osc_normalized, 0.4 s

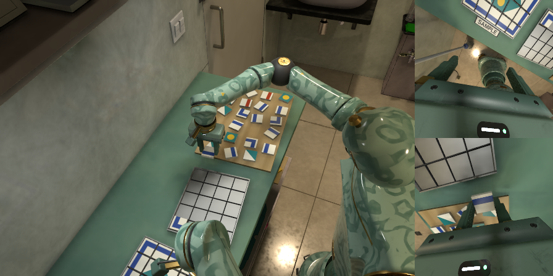R 581 -246 914, -1 0 -100, 99 -16 0, 43. L 477 250 1087, 1 0 -100, 1 -100 0, 110. Base. Camera 391 454 1801, 17 -64 -75, -98 -18 -8

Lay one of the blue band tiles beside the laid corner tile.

[0.013, 0.600, 0.001, 0.000, 0.000, 0.000, 0.29, 0.000, 0.000, 0.000, 0.000, 0.000, 0.000, -1.00, 0.000, 0.000, 0.000]
